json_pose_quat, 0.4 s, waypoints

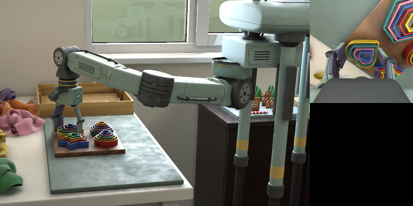R 761 -94 51, 0 0 -100, -71 70 0, 81. Base. Camera 872 1527 547, -24 -94 -24, -97 24 2
{"arm": {"position": [0.761, -0.094, 0.051], "rotation": [0.001, -0.384, 0.923, -0.001], "gripper": 0.081}, "base": [0.000, 0.000, 0.000]}

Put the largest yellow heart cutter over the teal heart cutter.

{"arm": {"position": [0.761, -0.095, 0.051], "rotation": [0.001, -0.386, 0.923, 0.002], "gripper": 0.096}, "base": [-0.001, 0.000, 0.000]}
